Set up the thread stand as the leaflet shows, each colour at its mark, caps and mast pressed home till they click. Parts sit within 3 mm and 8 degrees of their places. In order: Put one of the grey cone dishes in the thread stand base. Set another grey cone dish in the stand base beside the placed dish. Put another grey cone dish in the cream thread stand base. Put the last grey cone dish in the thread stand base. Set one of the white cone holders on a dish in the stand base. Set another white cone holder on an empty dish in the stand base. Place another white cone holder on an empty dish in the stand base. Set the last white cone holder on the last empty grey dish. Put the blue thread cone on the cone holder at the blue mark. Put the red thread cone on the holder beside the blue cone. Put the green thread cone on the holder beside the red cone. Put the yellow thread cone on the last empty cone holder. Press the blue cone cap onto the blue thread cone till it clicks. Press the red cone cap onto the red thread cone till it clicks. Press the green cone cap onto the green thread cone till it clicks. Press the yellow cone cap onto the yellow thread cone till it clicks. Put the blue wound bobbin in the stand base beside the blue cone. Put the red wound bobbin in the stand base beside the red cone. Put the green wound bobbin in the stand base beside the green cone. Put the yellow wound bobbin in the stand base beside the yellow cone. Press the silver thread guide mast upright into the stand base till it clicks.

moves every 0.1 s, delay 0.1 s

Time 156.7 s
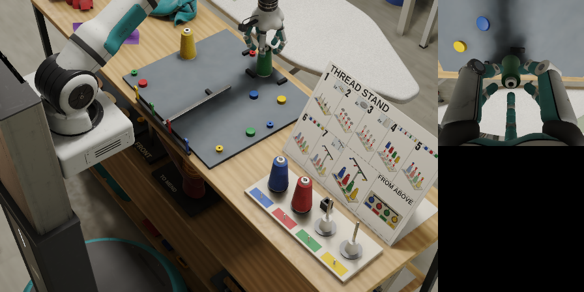C547 R536823656500600500525500597054t500465647i533489646m521528646r480528647l467489646e469715594

R500512499
R500505498
hold
hold
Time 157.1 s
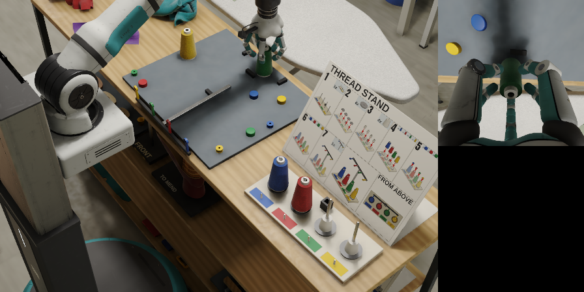C547 R536827656500600500525500597054t500465647i533489646m521528646r480528647l467489646e470716595

Rt500502500m499499500r501498500l501500500
Rt500505500i496501500m497496500r503496500l504501500
Rt500508500i493502500m495493500r505493500l508503500
Rt500510500i490503500m494492500r506491500l510503500
Ri490504500m494492500r504494500l511504500
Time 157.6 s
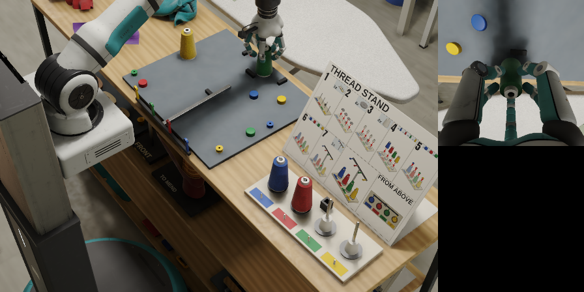C547 R536827656500600500525500597042t500471647i529491646m518524647r483524647l471491647e470716595

Rt500501500i496501500m497496500r500500499l505502500
Rt500503498m498497498r503495497l503501498
Rt500508496i491503495m494491494r508489494l509503494
Rt500513494i484505491m490486491r512484491l516505491
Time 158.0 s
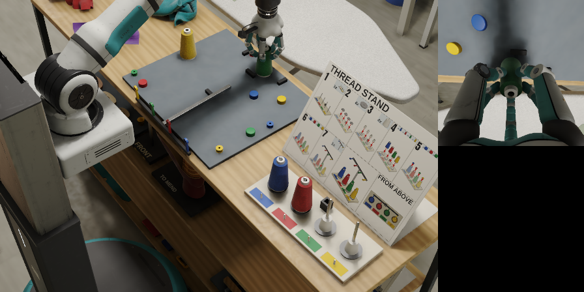C547 R536827656500600500525500597036t500474647i525491647m515521647r484522647l475492647e470716595

Rt500515493i482506490m489485490r513483490l518506490
Rt500514494m489485491l517505491
hold
Ri484507491
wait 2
R500490498
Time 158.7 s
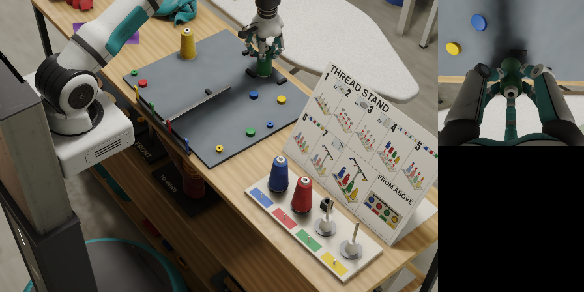C547 R536827656500600500525500597035t500475646i524492646m515520646r484521646l476493646e470716595

R500481496
R500472484
R501468471
R503469458
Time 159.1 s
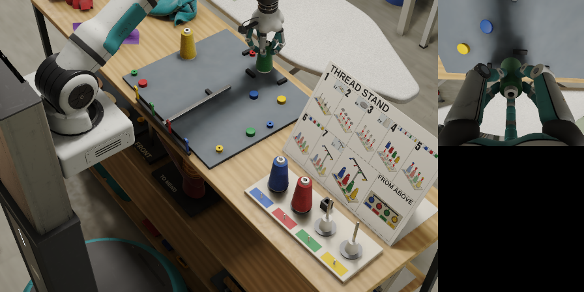C547 R537819652500600500525500597035t500475646i524492646m515520646r484521646l476493646e468712592

R503474451
R504479447
R505481446
R506484445i484508491r512484491l518504492
